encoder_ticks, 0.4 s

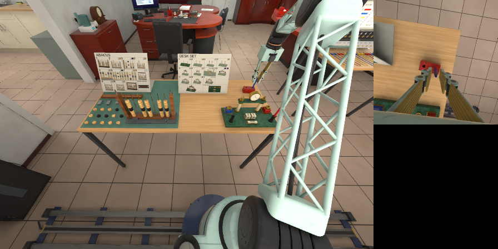R joints 20 56 60 0 64 -22, 970 -347 879, 0 1 -100, 2 -100 -1, 27. Torso joints 24. Base. Camera 55 211 1447, 62 1 -79, 1 -100 0
2280,2680,2736,2053,2779,1801,27,24,0,0,2048

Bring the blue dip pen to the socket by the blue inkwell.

2278,2678,2740,2046,2775,1806,0,24,0,0,2048
